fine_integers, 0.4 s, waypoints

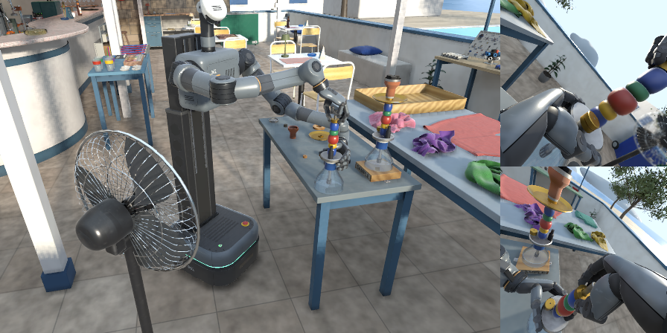R 657 41 1020, -2 7 -100, 98 20 -1, 22, tips 16 29 122, 25 67 124, 6 68 123, -13 40 59. L 656 45 849, -31 -95 -8, -95 30 11, 80, tips 16 0 125, 29 -104 124, 6 -89 125, -17 -97 121. Base. Camera 1142 -1258 1492, -51 73 -45, 83 56 -1
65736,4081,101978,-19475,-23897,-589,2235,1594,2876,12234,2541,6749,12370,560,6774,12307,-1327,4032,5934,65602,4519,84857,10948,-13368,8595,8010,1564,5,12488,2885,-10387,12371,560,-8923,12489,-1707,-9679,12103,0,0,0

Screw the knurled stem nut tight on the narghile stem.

65733,4308,102063,-19155,-24147,-575,729,2202,6493,10602,2346,4888,11733,560,5104,11649,-1329,4132,5746,65563,4680,84837,11153,-13245,8784,6498,1813,-3961,12366,2602,-7263,12752,560,-8886,12484,-1664,-9611,12105,11,0,-4
